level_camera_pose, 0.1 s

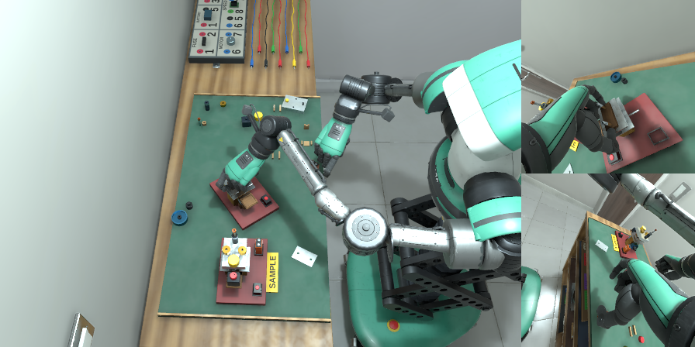R 196 1031 739, 2 100 0, -52 1 -85, 39, tips 15 10 115, 15 84 116, 6 43 75, -10 40 66, -21 39 60. L -66 1057 693, -2 100 2, 83 0 56, 30, tips 15 -16 107, 16 -78 108, 6 -45 63, -10 -43 56, -22 -42 51. Base. Camera 1157, 0 82 57, 100 0 0
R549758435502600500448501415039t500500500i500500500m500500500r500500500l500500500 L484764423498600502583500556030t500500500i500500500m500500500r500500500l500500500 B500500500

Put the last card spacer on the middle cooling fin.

Rm500500499r500500499 L483764423498600502583500556031t499501502i499499502
